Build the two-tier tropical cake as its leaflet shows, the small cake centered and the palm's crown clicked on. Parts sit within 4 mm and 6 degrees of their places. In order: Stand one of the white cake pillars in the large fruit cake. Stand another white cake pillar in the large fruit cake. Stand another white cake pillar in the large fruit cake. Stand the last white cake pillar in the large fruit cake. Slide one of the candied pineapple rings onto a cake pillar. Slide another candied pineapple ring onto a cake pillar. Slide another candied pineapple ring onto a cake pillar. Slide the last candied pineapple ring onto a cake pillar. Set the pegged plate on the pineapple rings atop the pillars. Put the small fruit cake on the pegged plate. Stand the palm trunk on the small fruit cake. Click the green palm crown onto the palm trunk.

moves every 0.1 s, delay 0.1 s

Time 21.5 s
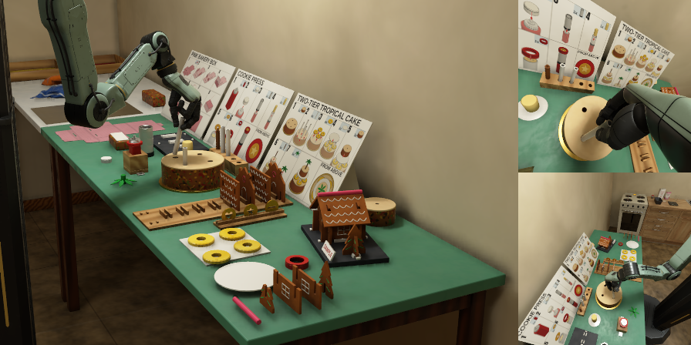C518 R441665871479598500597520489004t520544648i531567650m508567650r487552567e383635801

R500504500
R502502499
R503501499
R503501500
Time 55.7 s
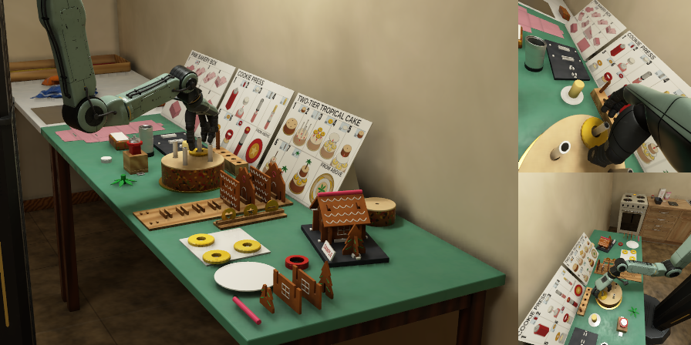C518 R456677881501600501545499590077t520508649i531604650m508604650r487549579e383635794

R501470486
R502476474m500502500
R503487461
R504497451
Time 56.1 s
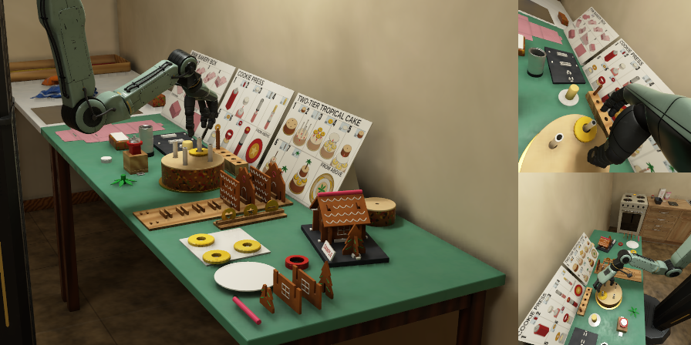C518 R456667870501600501545499590081t519506649i531606650m508607650r487549580e381636791

R504503448
R504506448
R504507449
R504507449
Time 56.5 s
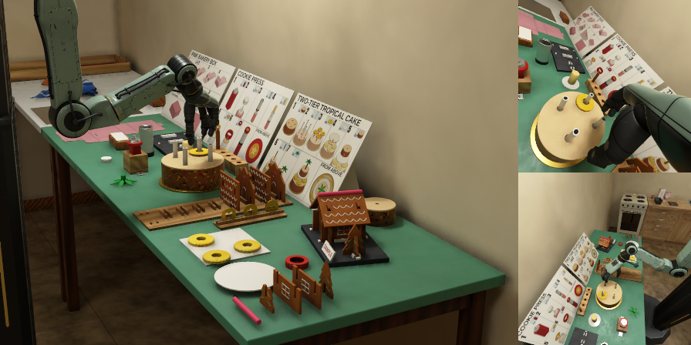C518 R458668847500600502544498590081t519506649i531606650m508607650r487549580e372636785

R504506449
R504506449
R503507448
R504507449
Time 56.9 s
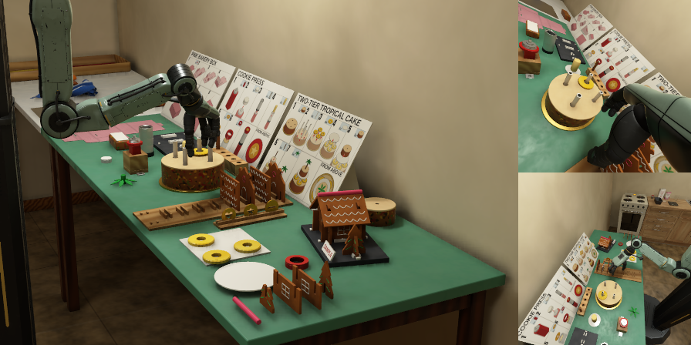C518 R459671824501600502544498590081t519506649i531606650m508607650r487549580e367636785

R504507449
R504507448
R504506448
R504506449
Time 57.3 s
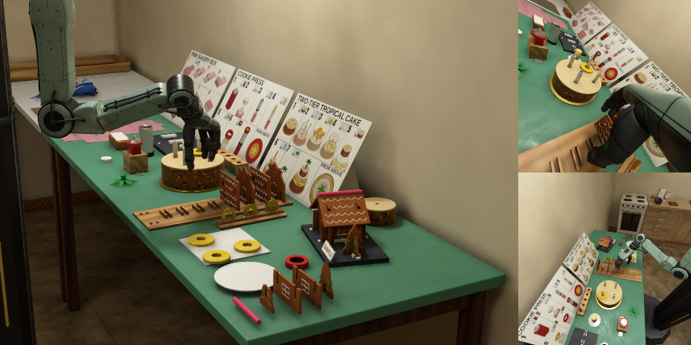C518 R460673801501600502544498590081t519506649i531606650m508607650r487549580e369636786

R504506448
R504507448498500501500
R504506449
R504506449
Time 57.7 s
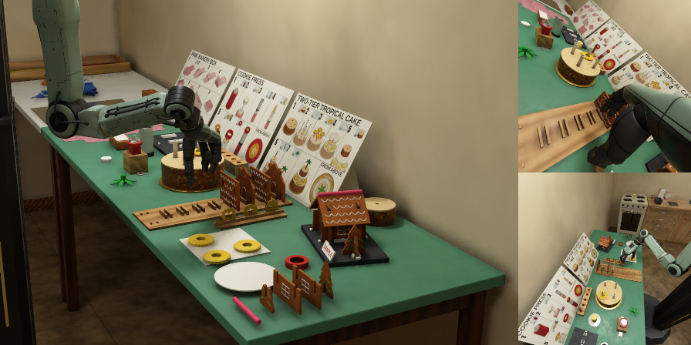C518 R462676778500600502544498590081t519506649i531606650m508607650r487549580e376636784

R504506448
R504507448
R504511449
R504516453
